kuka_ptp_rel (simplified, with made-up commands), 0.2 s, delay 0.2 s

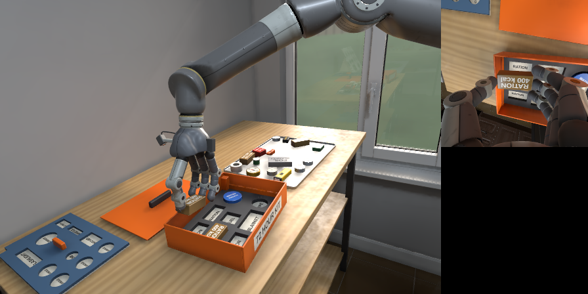R joints -20 63 12 54 -18 71 89, 712 374 121, -3 21 -98, 11 -97 -21, 72, tips 0 -48 176, 30 43 177, 0 47 178, -30 43 178. Torso joints 860. Base. Camera 260 825 484, 57 -74 -35, -81 -58 -9

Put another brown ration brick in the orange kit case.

PTP_REL {A1 0.04, A2 1.10, A3 -0.04, A4 0.09, A5 0.43, A6 -1.41, A7 0.21}
GRIP(56.5)
